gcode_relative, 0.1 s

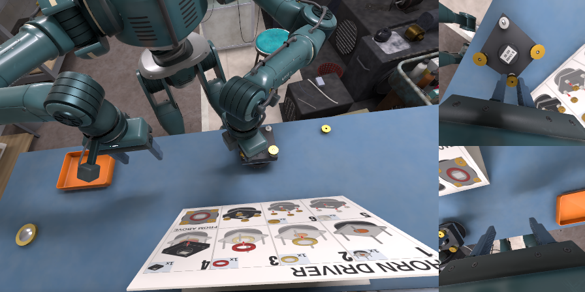R 428 -190 164, -1 0 -100, -34 -94 1, 72. L 497 39 93, 1 0 -100, 100 7 1, 22. Base. Camera 705 -56 587, -45 8 -89, 41 90 -13

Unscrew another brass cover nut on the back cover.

T2 G91 G1 X0.0 Y0.0 Z0.0 A0.0 B0.0 C0.0 S37.2
